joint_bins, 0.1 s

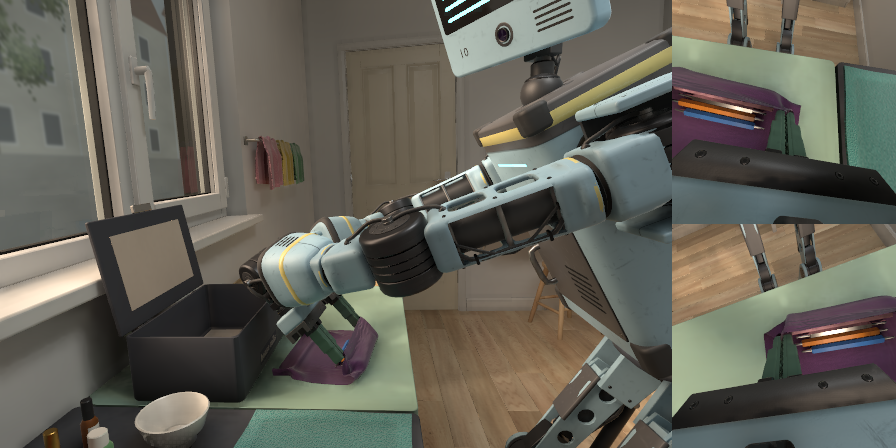R joints 91 10 -73 54 93 -111 52, 479 -85 43, -64 6 -77, 10 99 0, 2. L joints 96 3 -80 41 92 -113 35, 499 89 44, -64 6 -77, 10 99 0, 1. Torso joints 409. Base. Camera 390 794 389, 14 -98 -14, -99 -13 -5

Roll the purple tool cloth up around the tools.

129 128 125 127 130 129 127 0 128 127 127 127 127 129 126 0 128 128 128 128
